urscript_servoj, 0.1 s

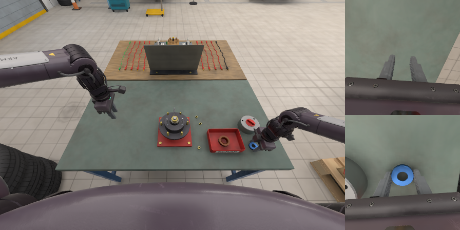R joints 88 77 -125 93 -53 -2 20, 380 -462 15, -1 0 -100, -100 8 1, 44. L joints 116 52 -126 103 -71 12 -127, 479 286 193, 0 0 -100, -100 -9 0, 30. Torso joints 785. Base. Head 0 55. Camera 127 -1 685, 57 0 -82, 0 -100 0
servoj([1.5308, 1.3358, -2.1736, 1.6210, -0.9322, -0.0403, 0.3554]) # right
rq_move(154) # right
servoj([2.0197, 0.9064, -2.2026, 1.7942, -1.2477, 0.2022, -2.2181]) # left
rq_move(185) # left
set_torso([0.785])
set_base([0.000, 0.000, 0.0000])
set_head([-0.0011, 0.9610])

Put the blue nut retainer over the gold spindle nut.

servoj([1.5427, 1.3463, -2.1667, 1.6336, -0.9512, -0.0435, 0.3600]) # right
rq_move(176) # right
set_base([0.000, 0.000, 0.0002])
set_head([0.0009, 0.9618])
